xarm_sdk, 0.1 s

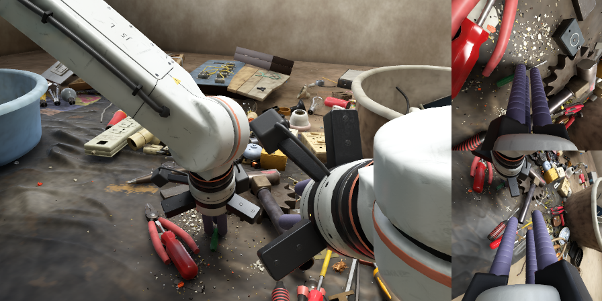R 503 -300 173, 74 34 -58, 53 24 81, 31. L 628 -144 16, 41 11 -91, 88 24 42, 12. Camera 186 -320 388, 85 31 -42, 35 -94 2
right.set_servo_cartesian([503.0, -300.1, 173.1, 125.6, 0.0, 114.9])
right.set_gripper_position(229)
left.set_servo_cartesian([628.1, -144.5, 16.5, 155.1, 0.0, 105.2])
left.set_gripper_position(85)

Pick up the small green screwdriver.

right.set_servo_cartesian([503.1, -300.1, 173.0, 125.6, 0.0, 114.8])
left.set_servo_cartesian([627.8, -143.6, 26.2, 155.1, 0.0, 105.2])
left.set_gripper_position(82)
